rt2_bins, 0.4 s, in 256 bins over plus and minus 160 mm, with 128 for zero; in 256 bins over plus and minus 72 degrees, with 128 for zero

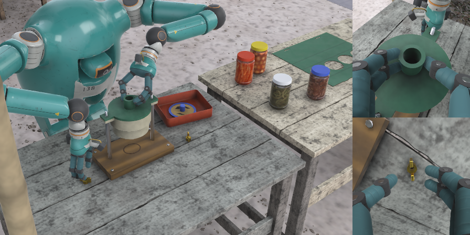R 431 -287 55, 0 -1 -100, 48 -88 0, 40, tips 0 -29 145, 12 28 147, -12 28 147. L 428 -76 232, 28 -77 -57, -94 -35 0, 31, tips 0 25 145, 12 -23 147, -12 -22 147. Base. Camera 1465 -918 1110, -57 58 -58, 71 71 1

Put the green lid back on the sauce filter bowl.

0 128 128 128 128 128 128 173 128 128 128 128 128 128 128 128 128 128 128 128 128 128 128 175 128 139 130 128 118 130 128 119 130 128 128 128
